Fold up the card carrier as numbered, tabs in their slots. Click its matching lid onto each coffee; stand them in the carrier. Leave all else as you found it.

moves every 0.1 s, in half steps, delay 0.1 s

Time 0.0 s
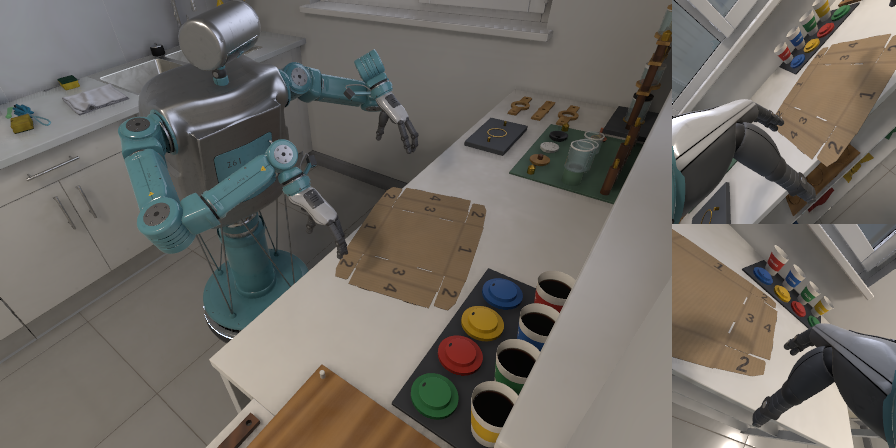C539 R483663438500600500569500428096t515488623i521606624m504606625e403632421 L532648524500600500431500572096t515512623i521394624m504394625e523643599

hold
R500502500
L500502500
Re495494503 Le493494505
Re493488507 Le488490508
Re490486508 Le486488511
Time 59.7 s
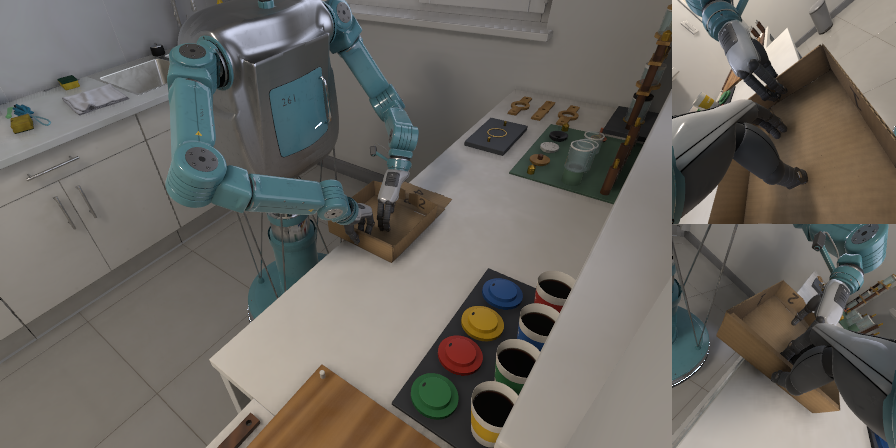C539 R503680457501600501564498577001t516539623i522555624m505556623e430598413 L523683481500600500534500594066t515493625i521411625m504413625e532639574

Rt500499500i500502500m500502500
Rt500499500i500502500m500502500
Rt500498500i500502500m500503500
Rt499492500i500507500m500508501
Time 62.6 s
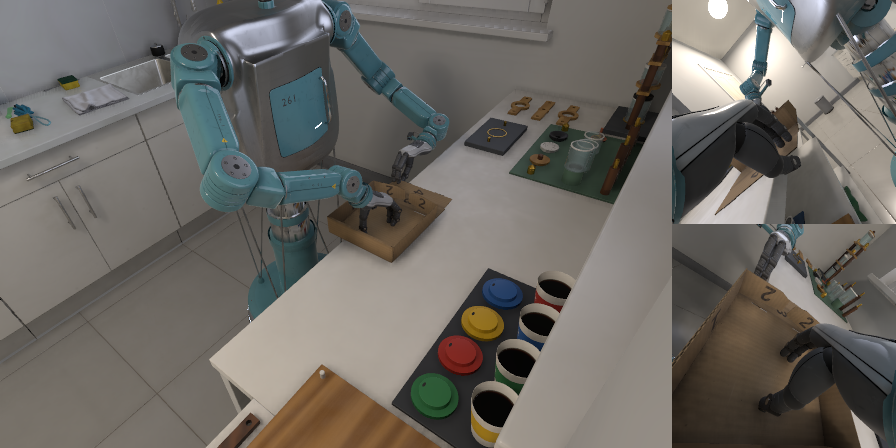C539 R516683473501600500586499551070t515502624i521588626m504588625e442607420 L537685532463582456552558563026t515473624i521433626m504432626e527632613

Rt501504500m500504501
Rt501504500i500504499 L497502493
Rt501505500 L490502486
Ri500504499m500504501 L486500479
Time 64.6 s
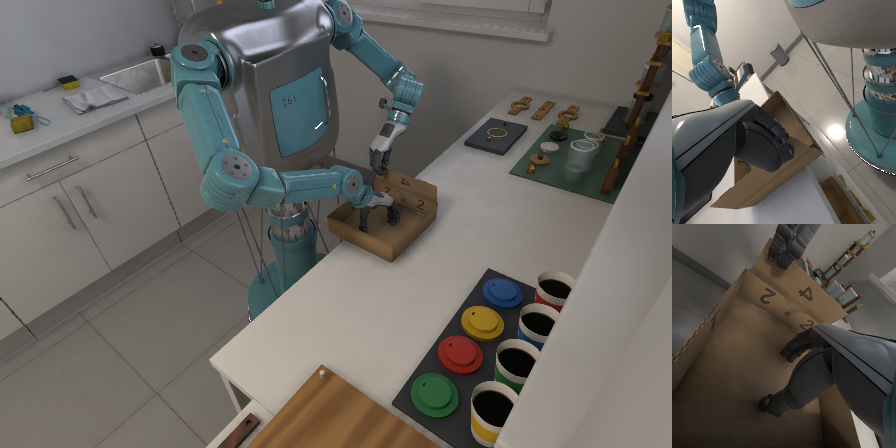C539 R516683473501600500586499551071t515502624i521588625m504587625e442607420 L522662512502600502564497577000t516455620i520444622m505443621e543628597

Rt500508500i500498500m500500501 Lt501492497i500508498m500501501
Rt500507501m500501501 Lt502483491i499515494m500504499
Rt500506501i500499501 Lt503476486i499519490m500506497
Rt500505501 Lt503473485i499521490m500509497
Lt503472485i498522490m500509497
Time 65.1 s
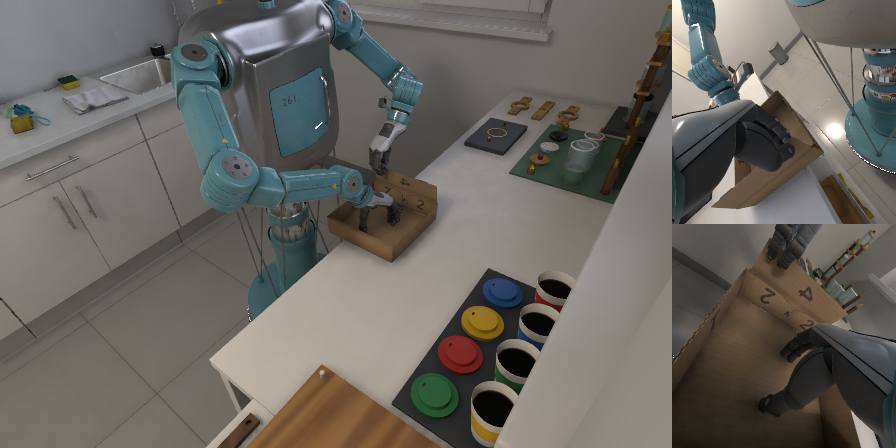C539 R516683473501600500586499550071t515502624i521588626m504587625e442607420 L522662512502600502564497577000t517456620i521445623m504444622e543628596

Ri500501500 Li499522489
Ri500500499 Lt504471484i500523488m501510496
Rt501506500i500499499 Lt504470483i499524488
Ri500499500
Rt500505501i500500501 L502504498504500499500
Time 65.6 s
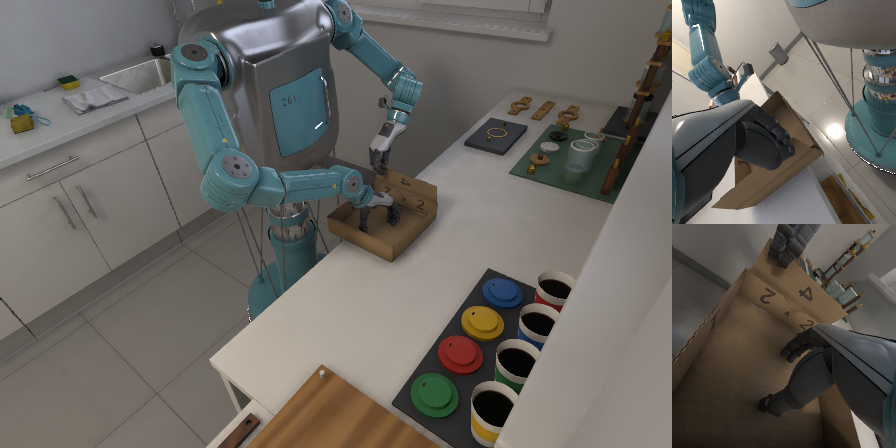C539 R517683473501600500586499550071t515502624i521588625m504587625e442607420 L522662512502600502564497577000t516456621i520446624m505445623e543628596

Rt500505501 L502508500507500495500
L507514505510500492500
Rm500502500 L511520508512500490500
Rt501506500i500499500m500501500 L511528508512500492500i498523487m500510495
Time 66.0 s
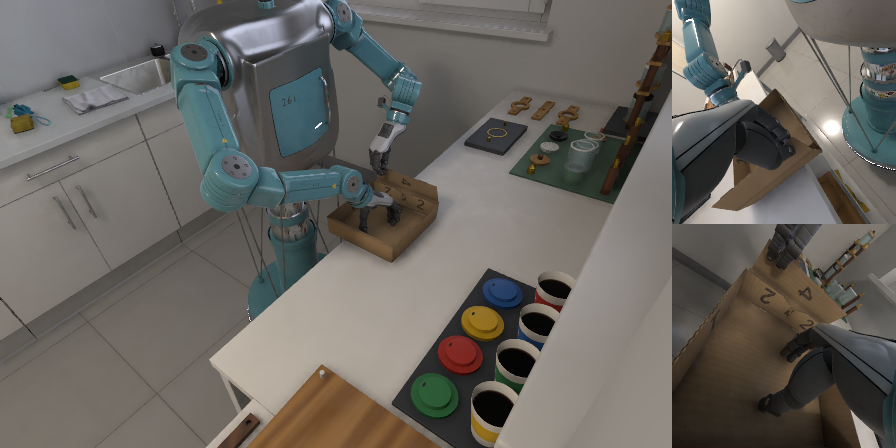C539 R516683473501600500586499550071t515502624i521588626m504587625e442607420 L523662512505600506564492576000t517456622i521446624m505445624e544628594

Rt501507500i500498500 L509536508512500492500
L507540505510500492500
Rt501506501i500499500 L506540503509500494500t502477488i499518491m499508496
L504528503t501492497i500507498m500503499
